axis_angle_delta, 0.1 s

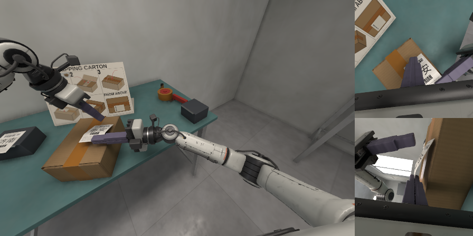R 475 198 954, 12 99 0, 0 0 -100, 0. L 571 203 978, 27 -23 -94, -63 -78 1, 0. Base. Camera 152 -19 1284, 74 -17 -65, -22 -97 0

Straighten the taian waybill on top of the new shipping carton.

right position: 0.0 0.0 -0.9; rotation: -0.20 -0.95 -0.25 0.1; gripper: 0.0
left position: 0.0 0.0 -2.6; rotation: -0.32 -0.94 -0.10 0.1
base: 0.0 0.0 0.0
